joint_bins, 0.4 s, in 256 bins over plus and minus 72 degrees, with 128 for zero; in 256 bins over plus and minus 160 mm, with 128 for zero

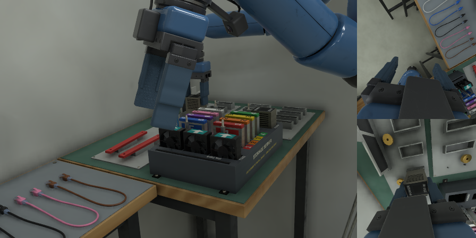R joints -13 34 54 0 -88 104, 617 -88 79, 0 0 -100, -100 0 0, 53. L joints 50 0 131 0 -111 0, 321 503 236, 22 26 -94, 77 -64 1, 94. Torso joints 830. Base. Camera 48 850 352, 54 -79 -29, -84 -55 -7

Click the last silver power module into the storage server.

128 127 134 128 123 128 118 128 128 128 128 128 128 255 128 128 128 128
